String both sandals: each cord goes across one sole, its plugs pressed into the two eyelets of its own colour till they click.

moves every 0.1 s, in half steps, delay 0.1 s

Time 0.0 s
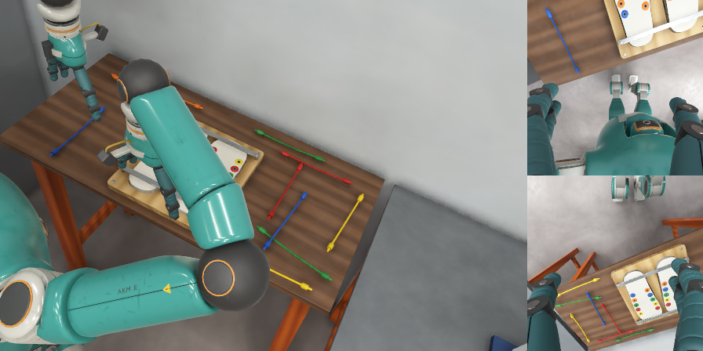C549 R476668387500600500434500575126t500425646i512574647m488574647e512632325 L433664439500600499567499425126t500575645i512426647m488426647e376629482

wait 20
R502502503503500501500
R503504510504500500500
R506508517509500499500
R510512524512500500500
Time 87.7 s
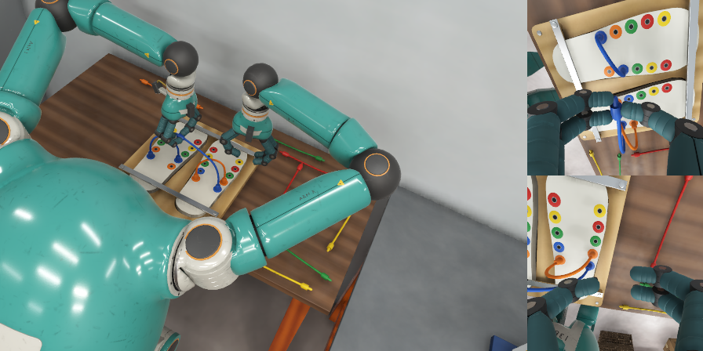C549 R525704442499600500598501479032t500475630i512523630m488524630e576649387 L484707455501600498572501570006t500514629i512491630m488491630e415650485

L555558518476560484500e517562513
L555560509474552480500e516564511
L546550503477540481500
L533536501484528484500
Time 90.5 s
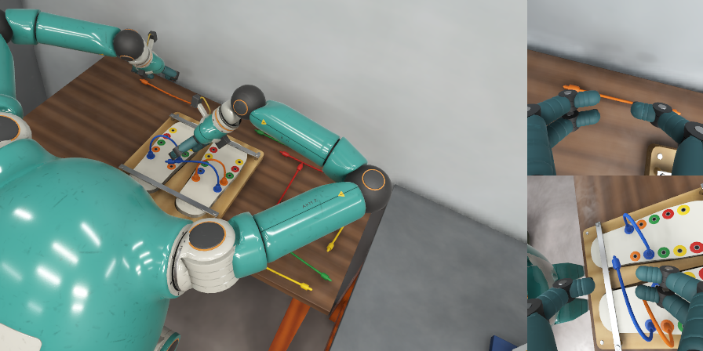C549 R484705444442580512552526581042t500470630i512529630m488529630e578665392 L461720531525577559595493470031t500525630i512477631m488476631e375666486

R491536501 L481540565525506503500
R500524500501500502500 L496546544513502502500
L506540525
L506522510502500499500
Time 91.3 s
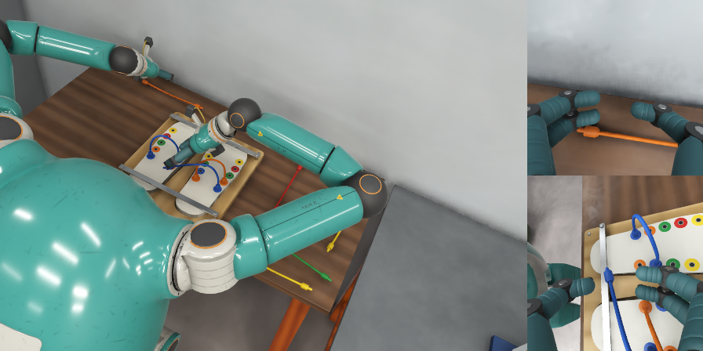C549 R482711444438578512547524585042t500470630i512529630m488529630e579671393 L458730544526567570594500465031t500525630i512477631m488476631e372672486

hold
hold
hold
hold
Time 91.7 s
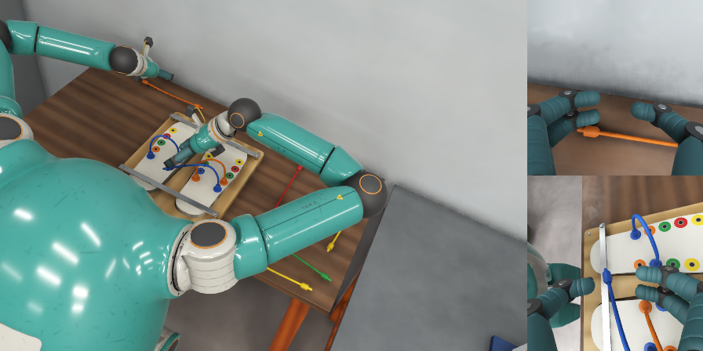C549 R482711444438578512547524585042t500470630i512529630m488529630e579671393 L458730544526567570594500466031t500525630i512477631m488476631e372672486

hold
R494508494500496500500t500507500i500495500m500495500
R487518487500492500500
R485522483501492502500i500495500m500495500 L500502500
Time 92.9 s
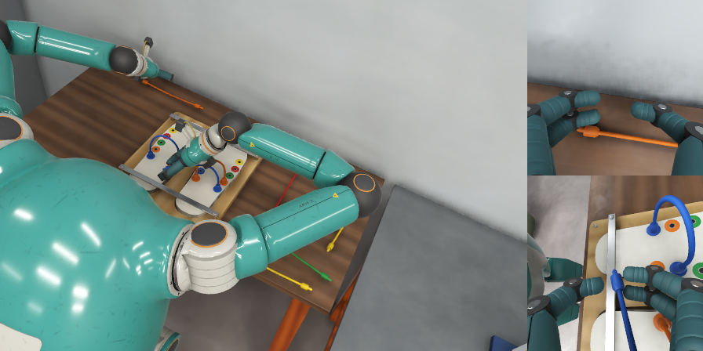C549 R477719440437577508540524589018t500480629i512515630m488515630e578675396 L458730544526567570594500466031t500525630i512477631m488476631e372672486

Rt500504500i500495500m500495500
Rt500504500i500495500m500495500
Rt500504500i500495500m500495500
Rt500504500i500495500m500495500
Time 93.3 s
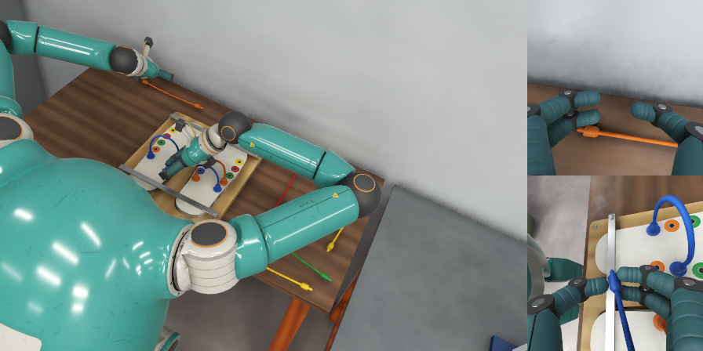C549 R477719440437577508540524589008t500485629i512510631m488510631e578675396 L458730544526567570594500466031t500525630i512477631m488476631e372672486

Rt500500499i500499500m500499500
Rt500502498i500498498m500499499
Rt500505496i500496496m500497497
R502500503499500498500t500507496i500495496m500495496
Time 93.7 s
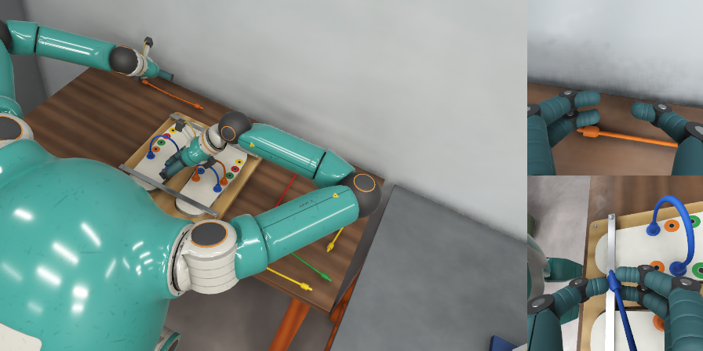C549 R477719440437577508540524589006t500485629i512509631m488508631e578675396 L458730544526567570594500466031t500525630i512477631m488476631e372672486

R514496515488510491500m500496497
R526492528474524480500i500493497m500496499
R534490538465534472500t500503499i500496499m500498501
R540490543462540467500t500504499m500498500
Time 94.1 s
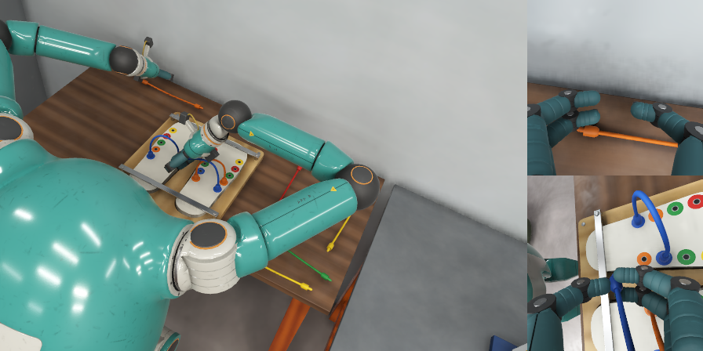C549 R481718444445584504552530580002t500488628i512506629m488506629e576672398 L458730544526567570594500466031t500525630i512477631m488476631e372672486

R544488546464544463500i500497499m500497499e461448544 Le500498500
R544486546466546462500t500505498m500496499e458444542
R541486545469546460500t500505497i500496498m500496498e453450542
R541492541474546460500
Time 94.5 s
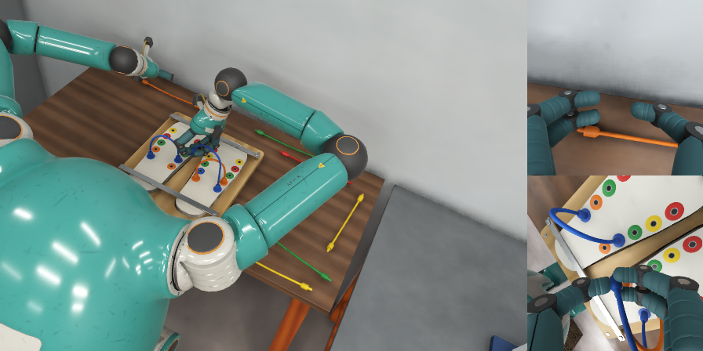C549 R491716454469595494583531547001t500488629i512506630m488506630e568661408 L458730544526567570594500466031t500525630i512477631m488476631e372672486

R532500523477548458500m500496498
R519510500480548456500
R506524480484546458500
R500534469488540461500
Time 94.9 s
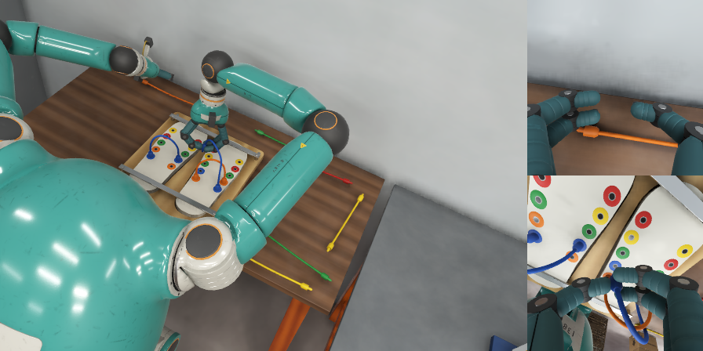C549 R497717456495598483599507510001t500488629i512506630m488506630e557654416 L458730544526567570594500466031t500525630i512477631m488476631e372673486

R497536472492528472500
R493530481498514485500
R495518491
R499508498500502500500
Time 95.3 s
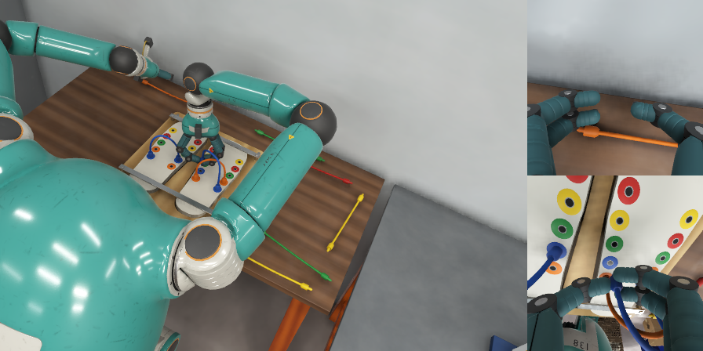C549 R497724451509597478599489493001t500488629i512506630m488506630e551653420 L458730544526567570594500466031t500525630i512477631m488476631e372673486

hold
hold
R498514501513498499500
R497528502525498499500
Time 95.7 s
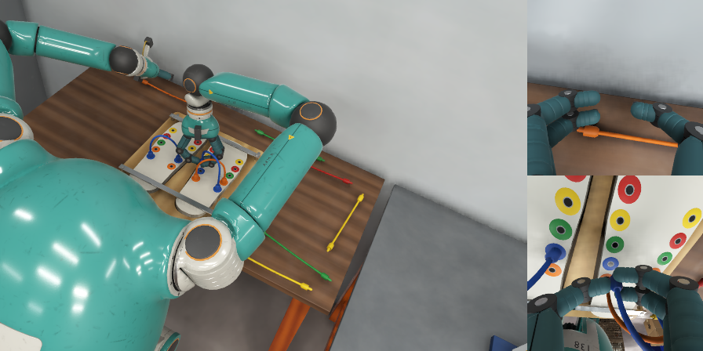C549 R497725451508598480599490492001t500488629i512506630m488506630e551654421 L458730544526567570594500466031t500525630i512477631m488476631e372673486

R497524499519500500500e509496492
R499516494507500500500
R498512497
R499512498
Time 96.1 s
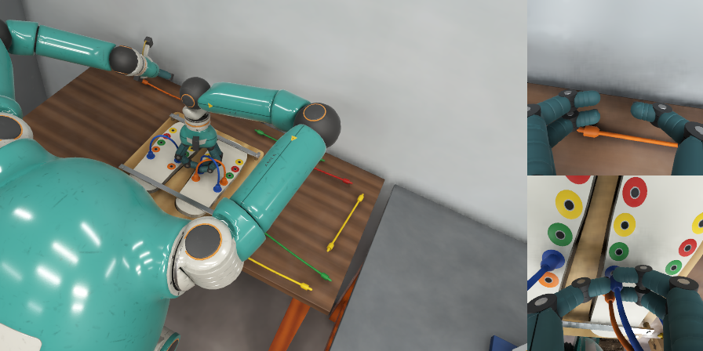C549 R496730451509599491599490491001t500488629i512506630m488506630e553653419 L458730544526567570594500466031t500525630i512477631m488476631e372672486

R498512501
R500514500t500506497i500496498
R500512500i500495498m500496498
hold
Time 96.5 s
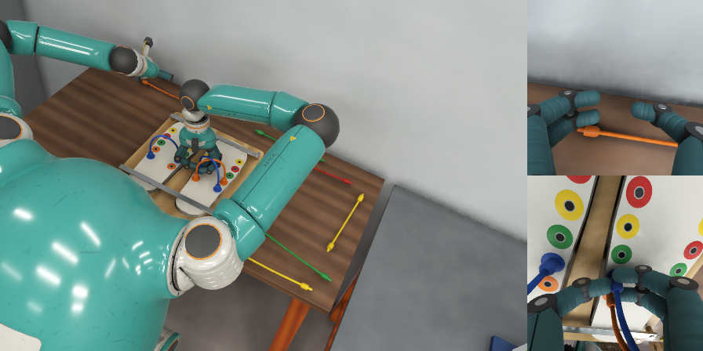C549 R496731452509599491599491491000t500489628i512506629m488505629e553654420 L457731544526567570594500466031t500525630i512477631m488476631e372672486

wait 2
Ri500496499m500496499
Rt500504499i500499500m500499500
Rt500500501i500504501m500504501
Rt500497502i500507502m500507502
Ri500508502m500507502
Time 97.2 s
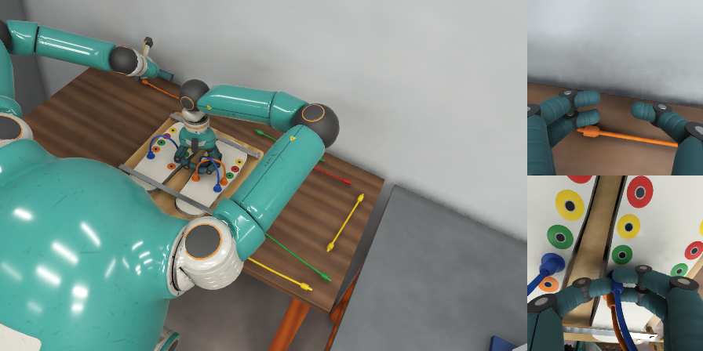C549 R496731452509599491599491491001t500489628i512506629m488506629e553654420 L458730544526567570594500466031t500525630i512477631m488476631e372672486

Rt500497501i500507502m500507502
Ri500504501m500503501
Rt500498501i500501500m500501500
Rt500498501i500499500
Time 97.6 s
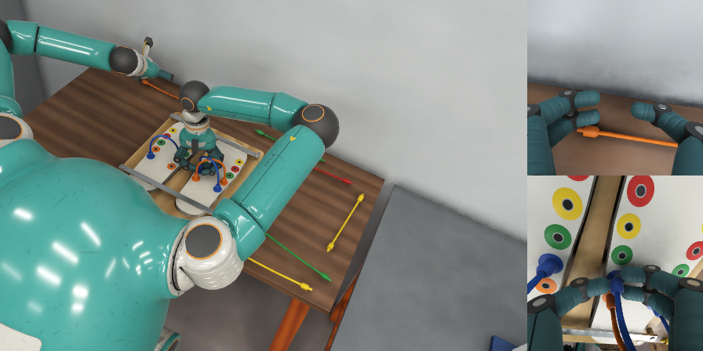C549 R496732451509599490599490491011t500486629i512514631m488514631e553655420 L458730544526567570594500466031t500525630i512477631m488476631e372672486

R500494500501500502500
R499486503505500504500
R501474502513500511500
R504466500516500516500t500501500
R503476501511500510500
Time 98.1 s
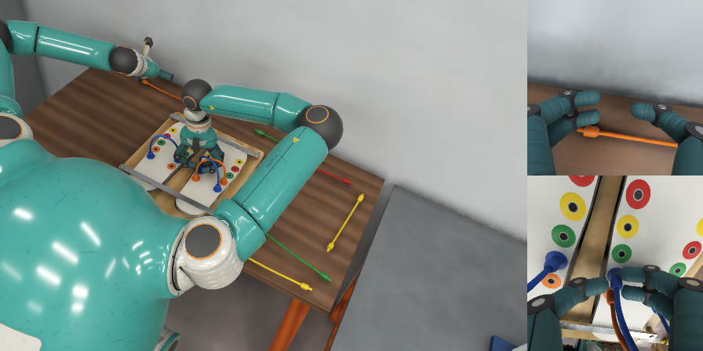C549 R496729452505600495599495491012t500484630i512513631m488514631e556653417 L457731544526567570594500466031t500525630i512477631m488476631e372672486

R500492500
hold
hold
R500500500498500489500t500504500i500496500m500496500 L497516507
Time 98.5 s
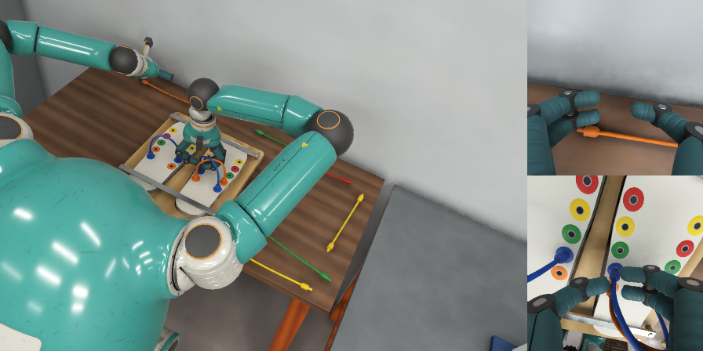C549 R496726452500600500600500491011t500485630i512513631m488514631e559652414 L457731544526567570594500466031t500525630i512477631m488476631e372672486

R498500501499500479500t500505500i500495500m500495500 L493530511
R497500502500500484500t500505500i500495500m500495500 L488532500
Rt500504500i500495500m500495500 L488522484
Rt500504500i500495500m500495500 L485510472
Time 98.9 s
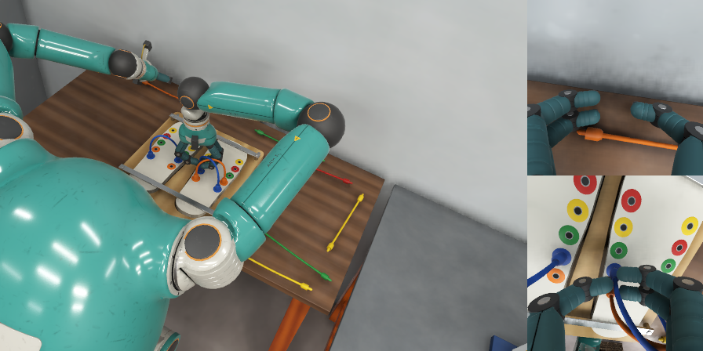C549 R496726452510599499599490491003t500490630i512509631m488510631e554650417 L456735545526567570594500466031t500525630i512477631m488476631e372674486

R500502500t500504500i500495500m500495500 L483504468
R498508501t500505500i500495500m500495500 L489500481
R498516501t500505500i500495500m500495500 L497500495
R500522500t500504500
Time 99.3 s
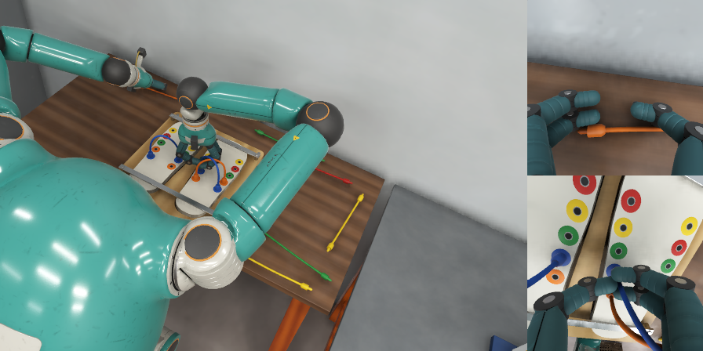C549 R496726452510599499599490491000t500495630i512504631m488504631e554651418 L453737540526567570594500466031t500525630i512477631m488476631e369675485

R499530498t500500499i500497498m500498498e495510508
R499538498t500501499i500495497m500496497e493510509
R499542498t500504499i500494497m500494497e496516509
R504532500t500504500e501518506
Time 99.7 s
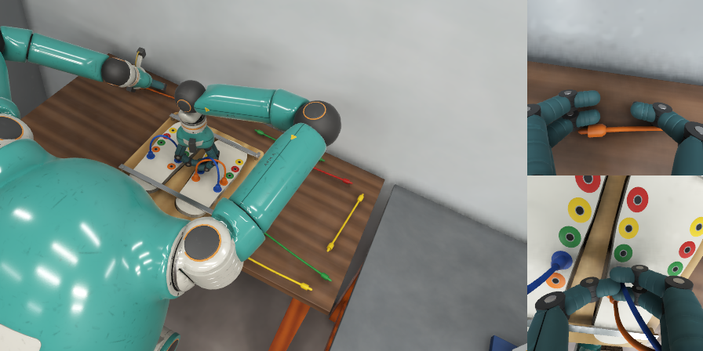C549 R495729452510599500599490491000t500497626i512502630m488503629e552651419 L453737540526567570594500466031t500525630i512477631m488476631e368675485

R504530500
Ri500495499
hold
hold
